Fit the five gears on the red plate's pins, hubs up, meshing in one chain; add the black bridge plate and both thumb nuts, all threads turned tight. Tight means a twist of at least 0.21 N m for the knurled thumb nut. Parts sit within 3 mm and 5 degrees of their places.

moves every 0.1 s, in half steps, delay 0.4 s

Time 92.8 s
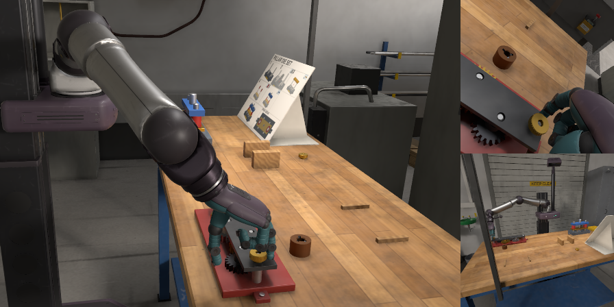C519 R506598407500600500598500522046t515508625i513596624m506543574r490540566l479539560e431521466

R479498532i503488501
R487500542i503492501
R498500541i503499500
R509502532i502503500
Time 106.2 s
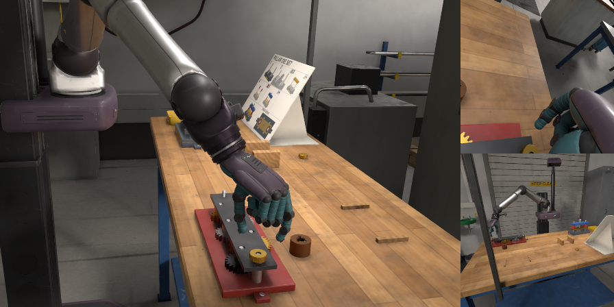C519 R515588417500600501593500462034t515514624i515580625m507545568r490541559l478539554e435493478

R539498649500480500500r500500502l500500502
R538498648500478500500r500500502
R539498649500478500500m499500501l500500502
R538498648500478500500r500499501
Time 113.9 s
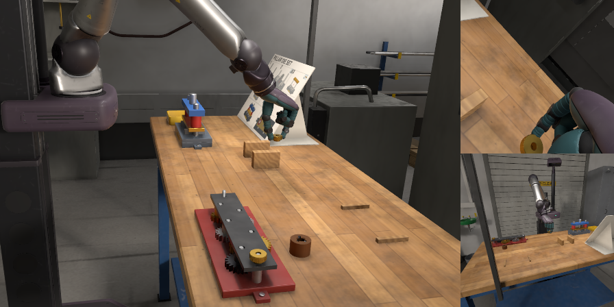C519 R531582533501600500589500546012t515528624i515565625m507545563r490543556l478542551e445470508

R421500369
R421504369
R424514372
R429528378
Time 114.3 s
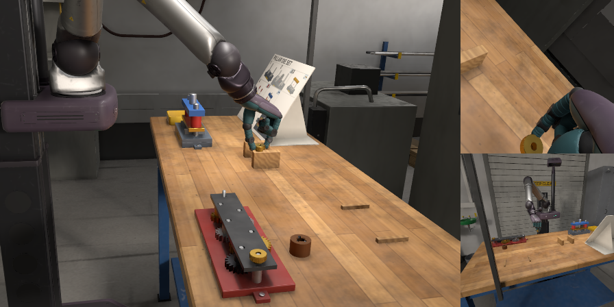C519 R516582507501600500589500546012t515528624i515565625m507545563r490543556l478542551e427472492

R441540403
R461552436
R480546469
R491530489
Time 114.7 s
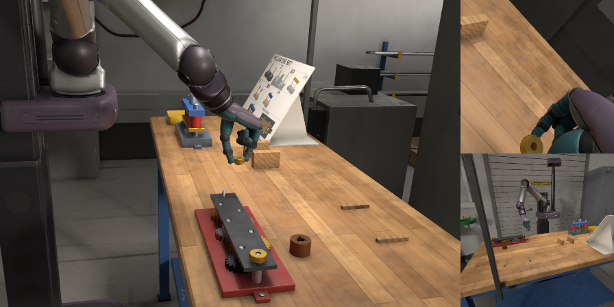C519 R504584485501600500589499546012t515528624i515565625m507545563r490543556l478542551e414477483

hold
hold
hold
hold
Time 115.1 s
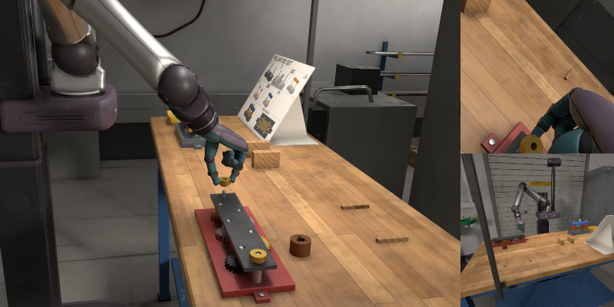C519 R499592476500600500589500546012t515527624i515565625m507545563r490543556l478542551e411483477

hold
R500498503
R500498506
hold
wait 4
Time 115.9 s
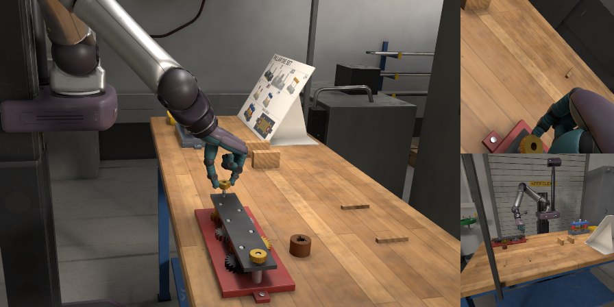C519 R499593476500600500589500546012t515527624i515565625m507545563r490543556l478542551e411483477

R500500500
R500504500
R500508500
R499510502
R499510502
R499510502
R499510502
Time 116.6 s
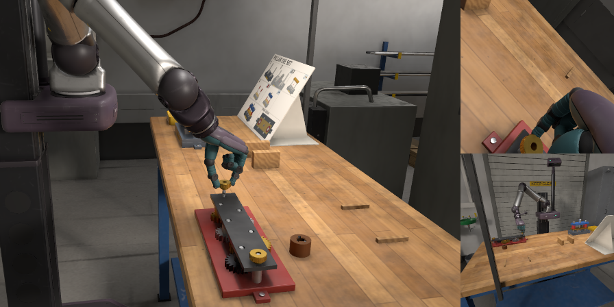C519 R499593476500600500589500546012t515527624i515565625m507545563r490543556l478542551e412484477

R499508502500524500500
R499504502500564500500
R499500502500600500500
R499500502500620500500
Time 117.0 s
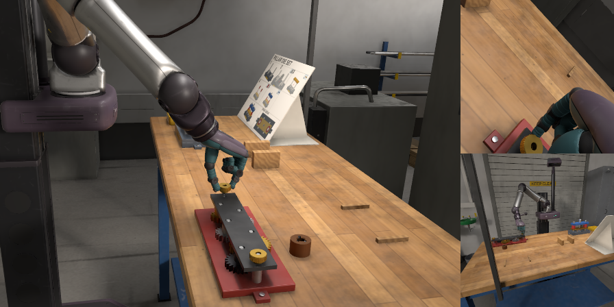C519 R499595476500600500589500546012t515527624i515565625m507545563r490543556l478542551e412485476

R499500502498604499500
R497500500498566499500
hold
hold
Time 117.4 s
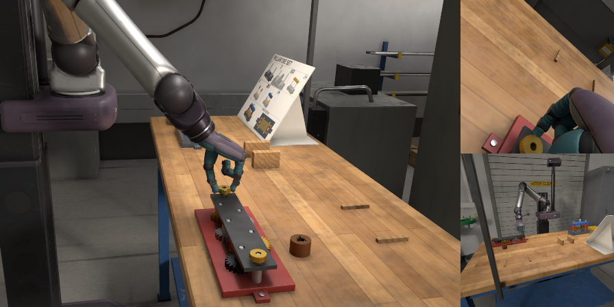C519 R499596476500600500600500509012t514527624i515564625m507545563r490543556l478542551e415477483

hold
hold
R499500502499498502500t501507498i501493498
R499500502500494500500t499500500i500499500
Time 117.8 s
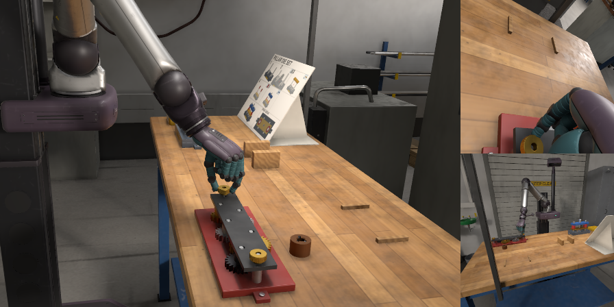C519 R499596476501600500596499472012t514527624i515564625m507545563r490543556l478542551e420473489

R499500502500490500500t500498500i500502500
R499500502500482500500t500496500i500504500
R499500502500464500500t500490500i500511500m500499503r500499502l500499501
R499500502500444500500t501482500i500519500m500499506r500497503l501497503
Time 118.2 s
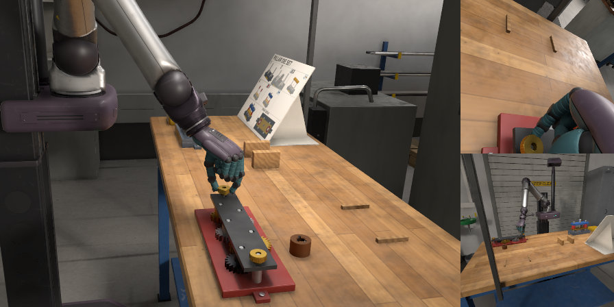C519 R499596476500600500596500472013t514527624i515565625m507545563r490543556l478542551e421473489

R499500502500430500500t501486500r500498506l501498505
R498500499500424500500i500509500m500500506r500499504l500499503e466548451
R499500502501422498500i500502500m500500506l500500502
R496500499501428498500r500500502l500500502e486544464
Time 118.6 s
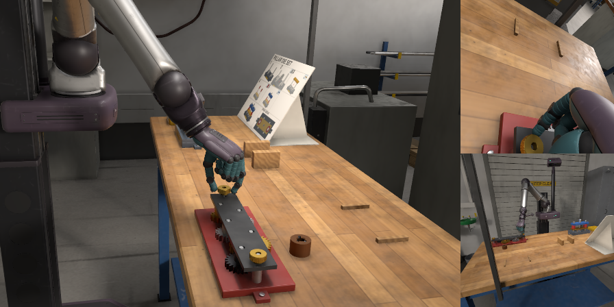C519 R499596476500600500598500482020t514522624i515570625m507544563r490543556l478541551e418474486

R477500490501450498500
R458500479500474500500r500500502
R461498471r500500502l501500502
R475498468r500500502
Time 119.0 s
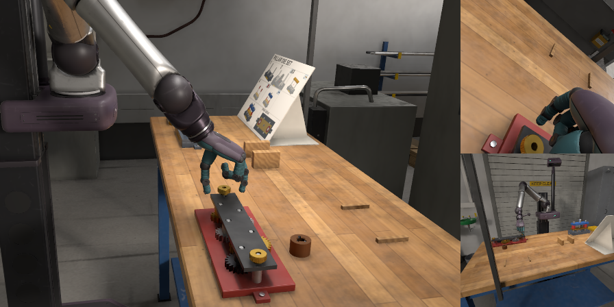C519 R499597477500600500595500531041t515508624i515585625m507543572r490541561l478539556e412484477

R487498470r500500502
R484500470i500494500r500500502l500500501
R476500482i500492500
R470500492i501490500
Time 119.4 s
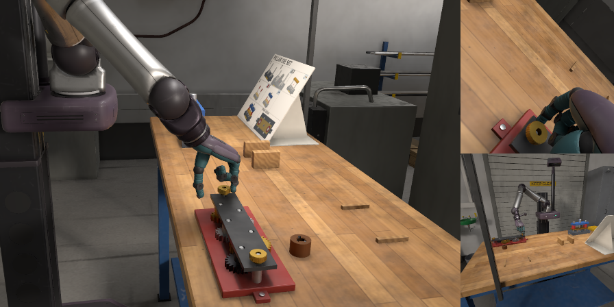C519 R494597473500600500589500546043t515508624i515589625m507543574r490540564l479539558e408486475

R468500509i502489501
R470498522i503490501
R477500533i503494501
R486500541i503498501
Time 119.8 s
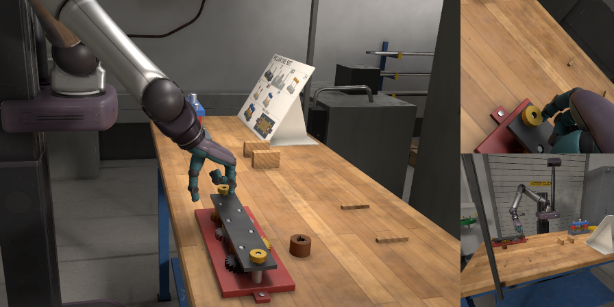C519 R492597468500600500589500546044t515508624i513591624m507543574r490540566l479539559e405487474

R498500536i502503500
R509500529i502506500
R518500519i501507500
R522500509i500509500
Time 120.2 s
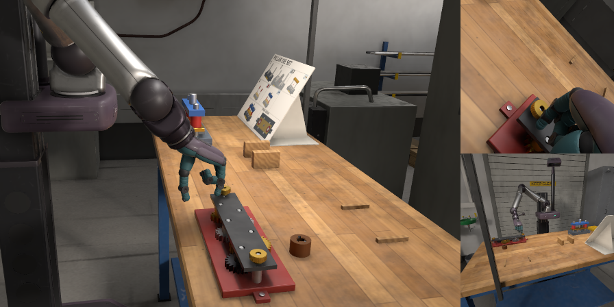C519 R487597470500600500589500546038t515508624i514578625m507543574r490540566l479539559e403485475

R525500496i499510500
R526500483i499510500
R524500470i497510500
R517500462i495508499
